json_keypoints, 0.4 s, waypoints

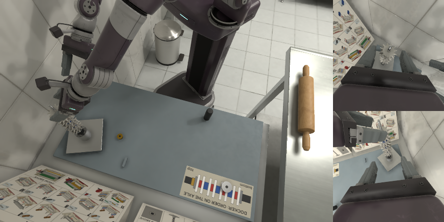R 604 38 302, 65 35 -67, 47 -88 1, 67. L 699 119 308, 64 -39 -66, -52 -85 0, 67. Base. Camera 593 533 849, -26 -33 -91, -80 61 1
{"right": {"points": [525.7, -3.1, 382.6, 583.4, 76.9, 301.5, 624.7, 0.0, 302.0]}, "left": {"points": [622.1, 165.8, 387.7, 676.0, 82.0, 308.0, 721.3, 156.2, 308.0]}, "base": [0.0, 0.0, 0.000]}

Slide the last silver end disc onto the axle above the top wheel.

{"right": {"points": [524.3, -2.7, 383.3, 582.2, 77.2, 302.2, 623.4, 0.3, 302.8]}, "left": {"points": [554.8, 223.3, 386.3, 613.1, 144.0, 306.6, 652.9, 214.9, 306.6]}, "base": [0.1, 0.0, 0.000]}
